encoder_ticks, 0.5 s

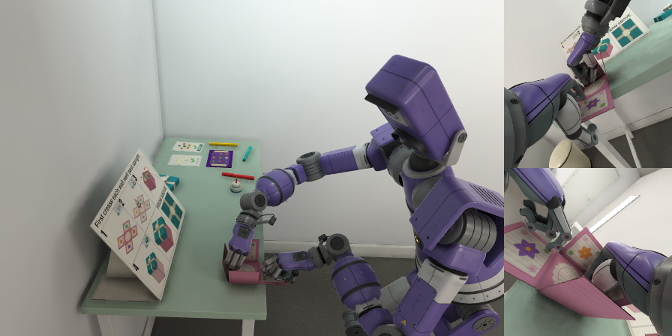R joints 83 33 -70 84 96 -35 -60, 571 9 840, 31 29 -91, 8 94 33, 0, tips 15 37 124, 16 59 125, 6 44 75, -10 40 66. L joints 46 21 -67 120 -37 -89 71, 446 16 815, 45 6 -89, -89 -10 -45, 37, tips 15 -11 113, 15 -82 113, 6 -44 74, -10 -40 66. Torso joints 407. Base. Camera 563 798 1653, -3 -87 -50, -100 1 5
2994,2423,1251,3004,3140,1646,1364,0,15,37,124,16,59,125,6,44,75,-10,40,66,2574,2286,1286,3413,1631,1035,2859,37,15,-11,113,15,-82,113,6,-44,74,-10,-40,66,407,0,0,2048

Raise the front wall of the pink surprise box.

2989,2419,1250,2997,3143,1646,1356,4,16,32,125,15,59,126,6,43,74,-10,40,66,2626,2249,1321,3432,1667,958,2810,37,14,-11,113,15,-82,113,6,-44,74,-10,-40,66,407,0,0,2048
